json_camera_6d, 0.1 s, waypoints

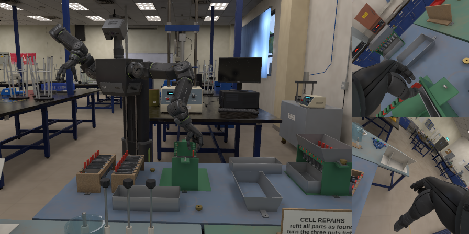R -584 -199 1520, -1 99 17, -54 14 -83, 81, tips 13 -10 103, 18 89 104, 3 90 105, -11 90 102, -24 88 86. L 81 146 1285, -11 98 16, -99 -12 1, 18, tips 12 -24 105, 20 -55 106, 5 -54 105, -8 -34 55, -18 -33 49. Base. Camera 562, 1 -99 -17
{"right": {"position": [-0.584, -0.199, 1.520], "rotation": [0.840, 0.100, -0.534, -0.543, 0.141, -0.828], "gripper": 0.081, "thumb": [0.013, -0.010, 0.103], "index": [0.018, 0.089, 0.104], "middle": [0.003, 0.090, 0.105], "ring": [-0.011, 0.090, 0.102], "little": [-0.024, 0.088, 0.086]}, "left": {"position": [0.081, 0.146, 1.285], "rotation": [-0.029, 0.155, -0.988, -0.993, -0.117, 0.011], "gripper": 0.018, "thumb": [0.012, -0.024, 0.105], "index": [0.020, -0.055, 0.106], "middle": [0.005, -0.054, 0.105], "ring": [-0.008, -0.034, 0.055], "little": [-0.018, -0.033, 0.049]}, "base": [0.000, 0.000, 0.000]}

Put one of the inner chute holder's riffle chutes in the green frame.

{"right": {"position": [-0.584, -0.199, 1.520], "rotation": [0.840, 0.098, -0.534, -0.543, 0.140, -0.828], "gripper": 0.081, "thumb": [0.013, -0.010, 0.103], "index": [0.018, 0.089, 0.104], "middle": [0.003, 0.090, 0.105], "ring": [-0.011, 0.090, 0.102], "little": [-0.024, 0.088, 0.086]}, "left": {"position": [0.037, 0.124, 1.265], "rotation": [-0.376, 0.146, -0.915, -0.920, -0.180, 0.349], "gripper": 0.018, "thumb": [0.012, -0.024, 0.105], "index": [0.019, -0.054, 0.106], "middle": [0.005, -0.054, 0.105], "ring": [-0.008, -0.034, 0.055], "little": [-0.018, -0.033, 0.050]}, "base": [0.000, 0.000, 0.000]}
